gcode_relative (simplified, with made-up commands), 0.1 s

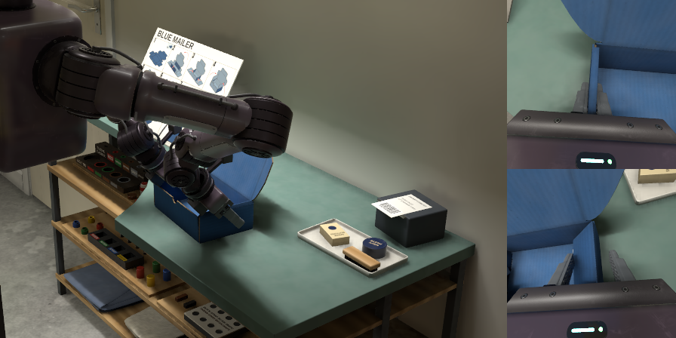R 479 -110 46, 68 1 -74, -13 -98 -13, 57. L 506 91 25, 64 -8 -76, -13 -99 0, 9. Base. Camera -607 -1423 901, 60 69 -40, 76 -65 3

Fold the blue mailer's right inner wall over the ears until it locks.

T1 G91 G1 X-0.7 Y-2.1 Z-5.2 A-1.6 B0.3 C0.1 S16.7
T2 G91 G1 X0.0 Y0.5 Z0.0 A0.0 B0.0 C0.0 S7.6
